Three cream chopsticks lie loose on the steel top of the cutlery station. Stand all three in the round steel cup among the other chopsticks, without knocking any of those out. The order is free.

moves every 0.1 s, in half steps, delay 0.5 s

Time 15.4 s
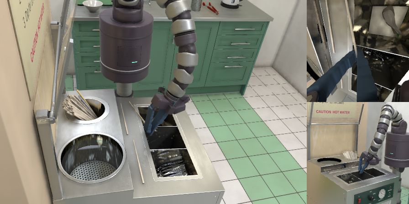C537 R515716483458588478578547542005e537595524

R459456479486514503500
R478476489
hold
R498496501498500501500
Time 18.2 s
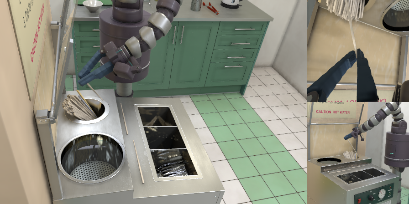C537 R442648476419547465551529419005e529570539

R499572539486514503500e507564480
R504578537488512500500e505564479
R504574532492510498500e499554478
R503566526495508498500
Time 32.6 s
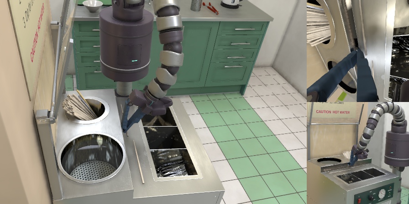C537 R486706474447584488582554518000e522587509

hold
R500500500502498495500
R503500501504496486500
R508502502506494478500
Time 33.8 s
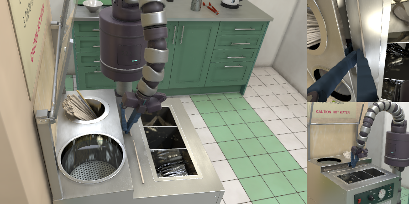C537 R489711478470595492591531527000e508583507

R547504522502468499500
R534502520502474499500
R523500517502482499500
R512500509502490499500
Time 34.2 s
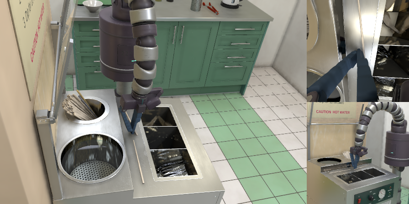C537 R496713479486599496589515543000e498582507

R502498504
hold
hold
R498478501491498509522
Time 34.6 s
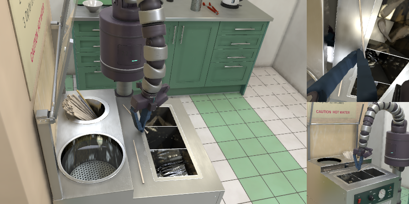C537 R505714483486599495578514561000e506581508

R502464499485498518500
R522474502482496521500
R540496503482496521500
R550506507481496524500
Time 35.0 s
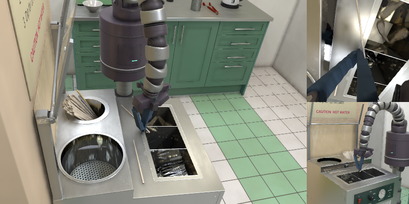C537 R506714484487599495576514563000e507581508

R549504505482496521500
R532502505489498513500
hold
R496498500
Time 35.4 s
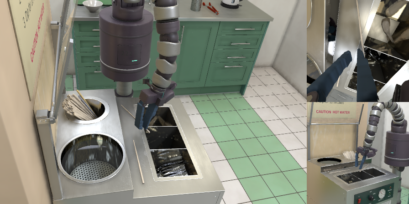C537 R510709484474595483572530563022e519578512

hold
R498498501
R495506498
R491518496
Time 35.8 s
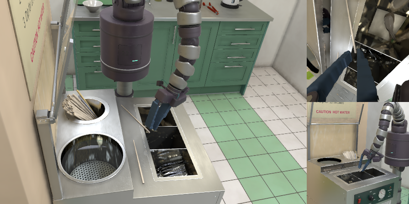C537 R519711485463589474566545560022e542584522

R487526493
R486526492
R487522493
R491514496
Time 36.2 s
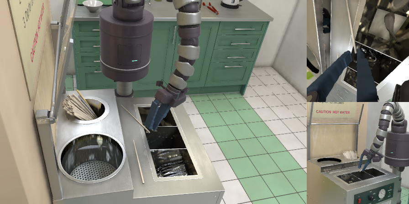C537 R518711485463589474566545560022e542584522

R496506500
R496500502
hold
R496498502500500500478
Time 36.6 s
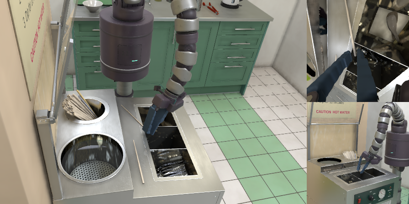C537 R516717483463589474566545560022e541590520

R498498501
hold
hold
hold
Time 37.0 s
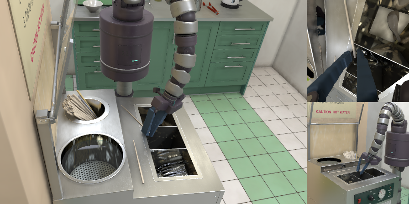C537 R515719482463589474566545560022e540592519

hold
R499494503499502498500
R504474507495504498500
R506450506491508500500
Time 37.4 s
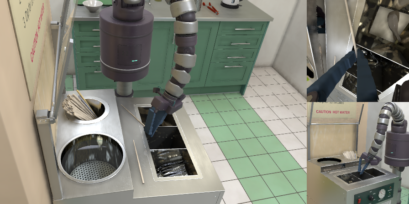C537 R516719482463589474566545560006e540592519

R490428494487514501500
R470414478482520501500
R452412467479524500500
R446414461479524500500
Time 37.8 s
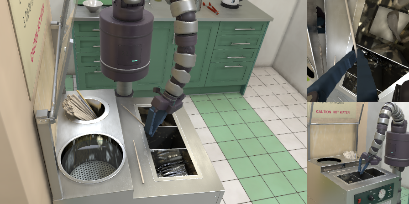C537 R516718483463589473567545559005e540592519

R450426464482520501500
R461446476486516503500
R478466485490508503500
Re490494490
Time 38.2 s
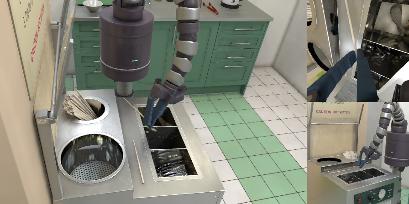C537 R512703480460586467573551546005e541581524

hold
hold
hold
R477478492493510499500
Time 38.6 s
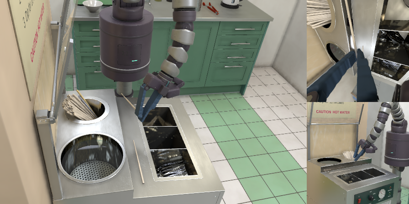C537 R503689473456582463578555529005e536570525

R454458482484518500500
R437446478478522498500
R431442479475526500500
R429444480473528501500
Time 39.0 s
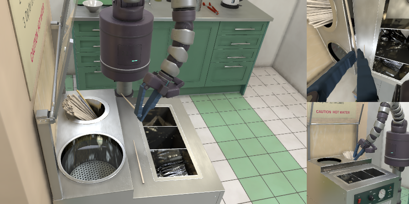C537 R503688473455581462578556528005e535569523

R430446481473526501500
R431450488473526501500
R432452492475528500500
R430454498476528502500
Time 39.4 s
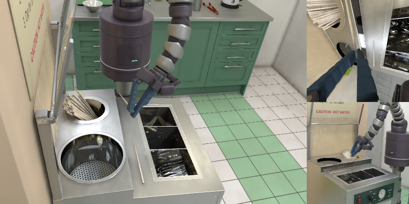C537 R493680469451577459581557511005e532566524

R432456501474526503500
R430456506473528501500
R432456510473528501500
R435458515473526501500
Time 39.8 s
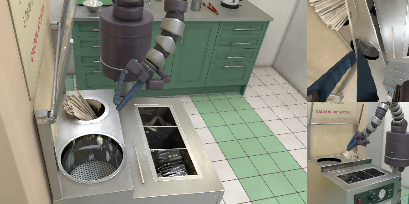C537 R478669465443569456581556482005e529562526

R437460519474526503500
R440464524476528502500
R443468525475528500500
R447470527475526500500
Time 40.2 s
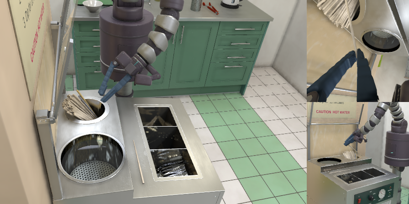C537 R464660466434561456575550456005e527561528

R447470532475526500500
R452474533475526500500
R454478537475528500500
R456486540475528500500
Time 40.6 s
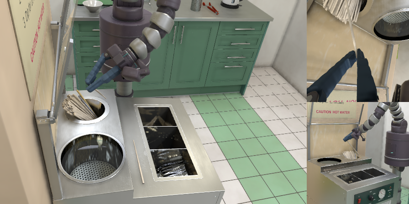C537 R450652470425552460563539433005e525561530

R462500544476526502500
R477530545480522502500
R489560543484518500500
R499576539487514498500
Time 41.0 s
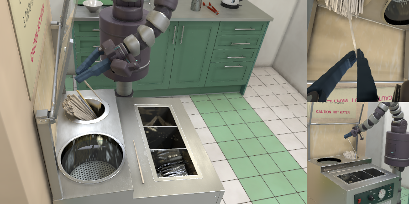C537 R440646477418546466548524416005e525562531

R501576536489512497500e504562482
R503574530492510498500e500558484
R504564523496508497500
R502554515496504497500
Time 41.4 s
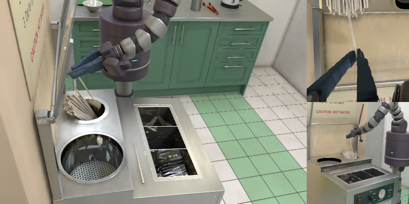C537 R433650486412540474532509406005e526568532

R501544511
R503536505
R503526501501500497514
R500516500
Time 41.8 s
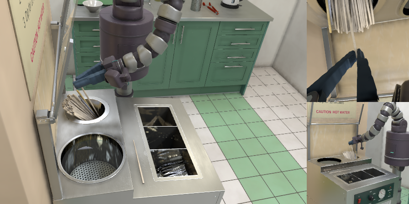C537 R434666493410538479524501403005e528584529

hold
hold
hold
hold
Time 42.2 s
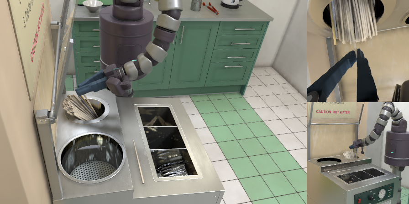C537 R435676495410538479522500403005e527593528

R514488504507492496500
R530478504514484492480
R547476494518478490500
R554484482521476488500
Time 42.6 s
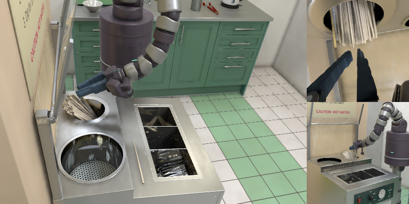C537 R436677495410539479522500403020e526594527

R561500462523476487500
R564512446523476487500
R565516436523474487500
R568518437523474487500
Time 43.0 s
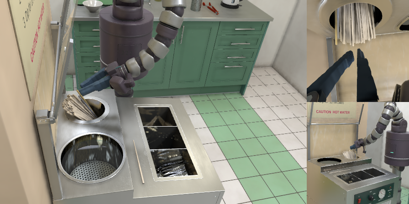C537 R440675495414543475531506405007e530591532

R566518441523474487500
R564518442522472486500
R563516440522472486500
R564516442522472486500
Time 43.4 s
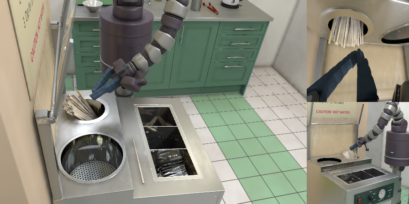C537 R454675486423556468549518415000e534581533

R565518444520474487500
R568516442520472487500
R563514445522472486500
R564514442521472484500
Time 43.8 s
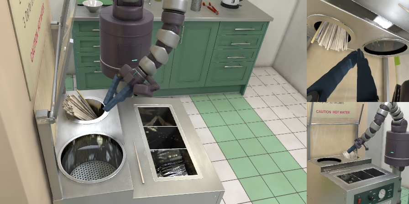C537 R469679472436568465566526430000e530574525

R564516442520474487500
R566516441520474487500
R563514445520474487500
R560516447518474488500
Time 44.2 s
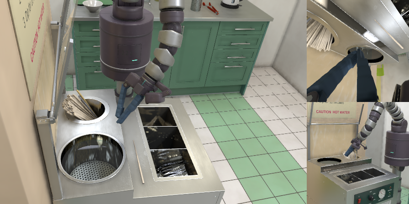C537 R484683459449579466581530449000e524569515

R547522453518474488500
R534528458520474487500
R518540467520472487500
R506546478519472485500
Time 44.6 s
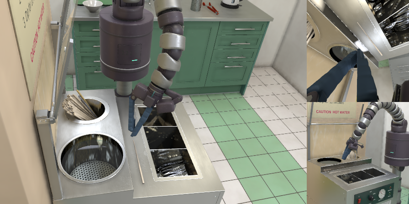C537 R498687447463589473591529471000e519571506

R491548489519474485500
R482554496520476487500
R481548499517478489500
R484536500513484491500
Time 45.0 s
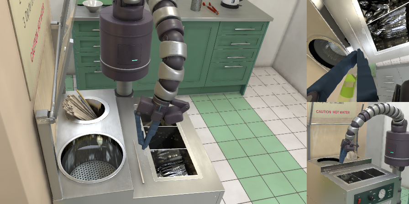C537 R508692436476595482597523493000e518581498

R492520502508490493500
hold
R497498504
hold
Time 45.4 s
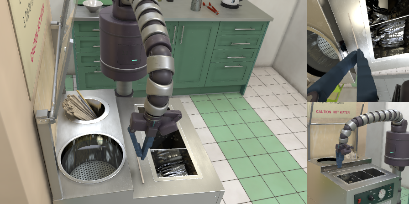C537 R507704433487599494598514515000e510597491

hold
R495512503
R493528504
R493526504500498500500
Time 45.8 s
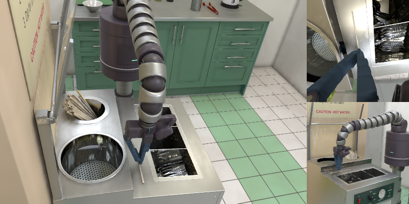C537 R505708434491600498597510522000e504609489

hold
R497508504500500500500
hold
hold
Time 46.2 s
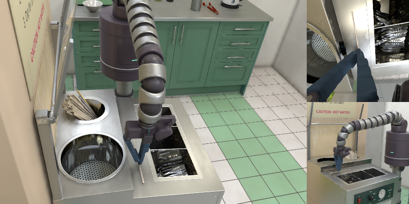C537 R505710434490600498597510522000e504610489

R494508510
R493506520
R490506528
R490508531
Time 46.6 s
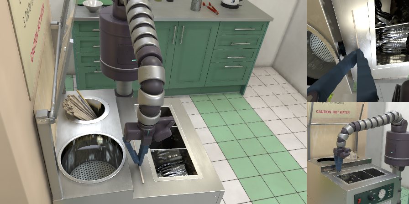C537 R505711434491600497597510522000e504611489

R490508531
R491506530
R491506533
R490506531
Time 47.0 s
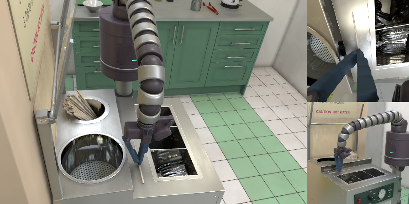C537 R504711435491600497597510522000e504607489

R491506533
R491506530
R491506533
R491506533
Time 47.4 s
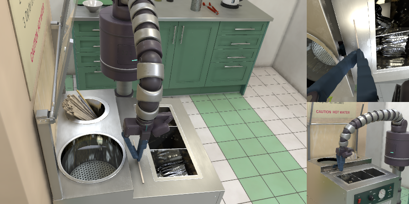C537 R503711440491600496597510522000e504600490

R491506530
R491506530
R490506531
R491506533
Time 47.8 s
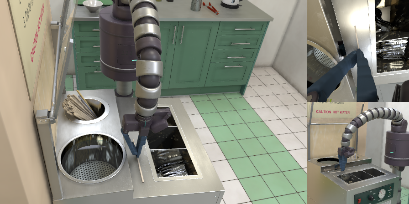C537 R502711445491600496597510522000e503595492

R491506533
R491506530
R491504530
R492504527
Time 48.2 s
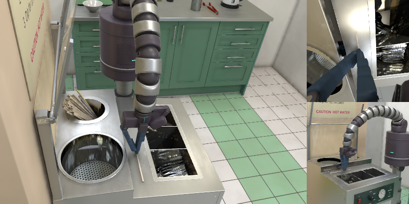C537 R501711450491600496597510522000e502591493

R494500517
R497494506
R500482484501500502500
R503472460499500503500
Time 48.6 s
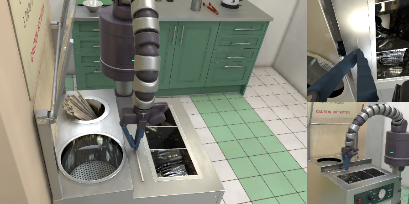C537 R500711455491600496597510522000e502588495

R502478442500500504500
R499490432499500507500
R501494431
R502498442497500504500
